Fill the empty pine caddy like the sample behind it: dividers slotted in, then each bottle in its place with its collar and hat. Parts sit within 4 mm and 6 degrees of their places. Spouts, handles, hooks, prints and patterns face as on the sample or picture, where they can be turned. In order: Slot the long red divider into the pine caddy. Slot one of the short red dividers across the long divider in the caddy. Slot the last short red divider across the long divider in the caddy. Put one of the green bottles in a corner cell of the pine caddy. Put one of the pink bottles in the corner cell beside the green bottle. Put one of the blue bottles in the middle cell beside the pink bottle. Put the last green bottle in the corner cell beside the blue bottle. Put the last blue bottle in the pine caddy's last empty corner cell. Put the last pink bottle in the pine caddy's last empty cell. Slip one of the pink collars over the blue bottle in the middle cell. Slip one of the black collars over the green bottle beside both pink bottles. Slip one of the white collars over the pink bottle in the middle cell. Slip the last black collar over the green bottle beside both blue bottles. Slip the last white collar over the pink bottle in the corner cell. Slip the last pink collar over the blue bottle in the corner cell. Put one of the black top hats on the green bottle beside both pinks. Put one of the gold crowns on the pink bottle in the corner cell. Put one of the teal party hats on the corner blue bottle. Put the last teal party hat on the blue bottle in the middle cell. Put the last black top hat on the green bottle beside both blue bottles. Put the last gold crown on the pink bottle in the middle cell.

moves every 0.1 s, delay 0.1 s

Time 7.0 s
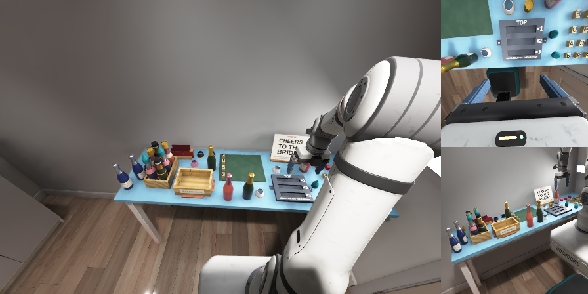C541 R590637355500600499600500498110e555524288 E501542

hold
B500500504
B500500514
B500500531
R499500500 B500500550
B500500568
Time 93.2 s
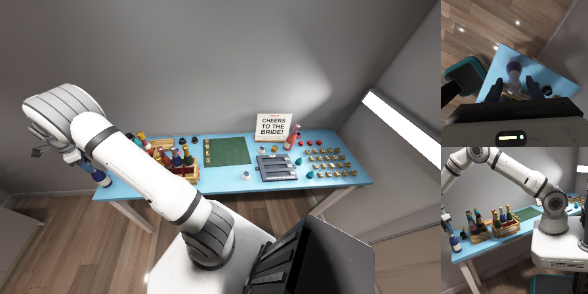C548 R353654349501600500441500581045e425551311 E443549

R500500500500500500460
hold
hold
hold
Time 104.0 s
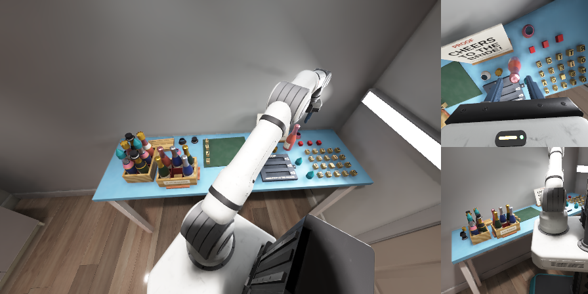C548 R607642411500600500597500476050e548564342 E443549

R499525498
R500524499
R499520500
R500514501
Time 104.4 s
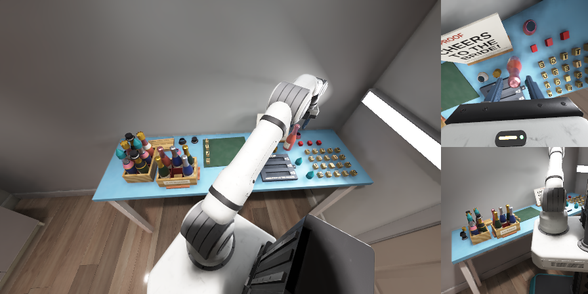C548 R607651410500600500597500476050e549566343 E443549

R500507500
hold
R500500500
hold
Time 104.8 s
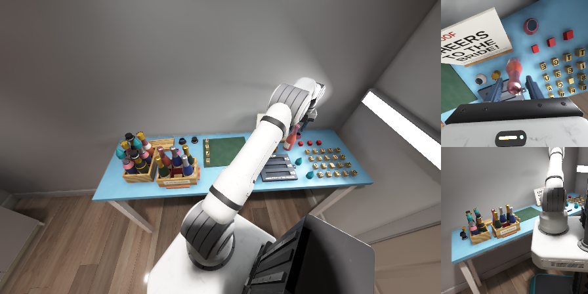C548 R607654410500600500597500476050e550567343 E443549

hold
hold
R500500500500500500460
R500500500500500500460
R500500500500500500460
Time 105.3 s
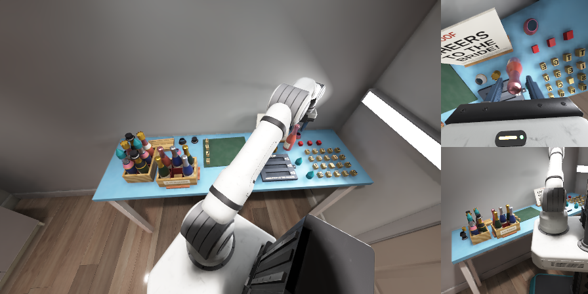C548 R607654411500600500597500476047e550567343 E443549

R500499500500500500460
R500499500500500500463
hold
hold
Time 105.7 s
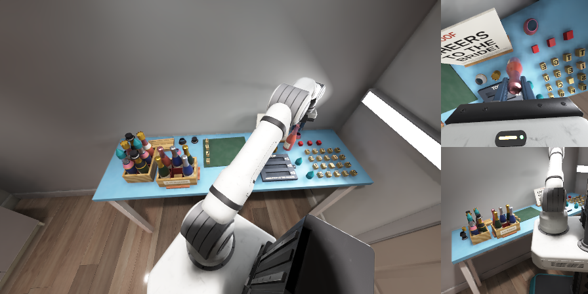C548 R607654411500600500597500476026e550567343 E443549

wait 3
R500490500
R499479499
R497464498500498500500
R491455495500495500500
